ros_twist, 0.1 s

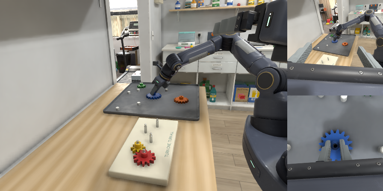R 590 -390 34, 53 -21 -82, -38 -93 0, 21. L 290 241 392, 38 -92 -13, -92 -35 -20, 110. Camera 389 637 424, 23 -90 -36, -97 -23 -4

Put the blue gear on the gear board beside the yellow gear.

right_twist: {linear: {x: 0.000, y: 0.025, z: 0.134}, angular: {x: 0.00, y: 0.00, z: 0.00}}
right_gripper: {position: 0.000}
left_twist: {linear: {x: 0.003, y: -0.003, z: 0.000}, angular: {x: 0.00, y: 0.00, z: 0.00}}
left_gripper: {position: 0.110}
